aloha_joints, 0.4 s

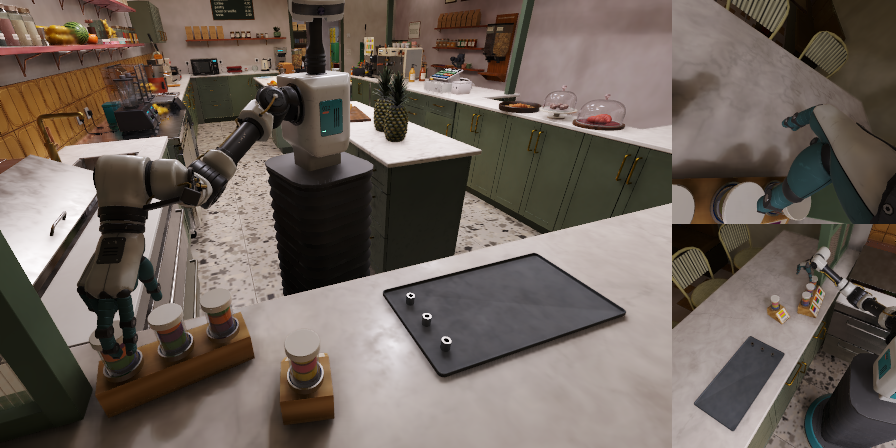R joints 39 54 71 35 -81 13, 494 -658 201, 0 -1 -100, 85 -53 1, 96, tips 15 -11 123, 23 102 126, 6 107 125, -10 41 65, -22 39 59. Torso joints 429. Base. Camera 994 -622 580, -73 49 -48, 57 82 -2
[0.687, 0.946, 1.246, 0.616, -1.406, 0.230, 1.00, 0.015, -0.011, 0.123, 0.023, 0.102, 0.126, 0.006, 0.107, 0.125, -0.010, 0.041, 0.065, -0.022, 0.039, 0.059, 0.429, 0.000, 0.000, 0.000]

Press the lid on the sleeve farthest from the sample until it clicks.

[0.698, 0.779, 1.444, 0.452, -1.571, 0.356, 1.00, 0.015, -0.012, 0.123, 0.024, 0.105, 0.124, 0.006, 0.107, 0.125, -0.010, 0.041, 0.065, -0.022, 0.040, 0.059, 0.429, 0.000, 0.000, 0.000]
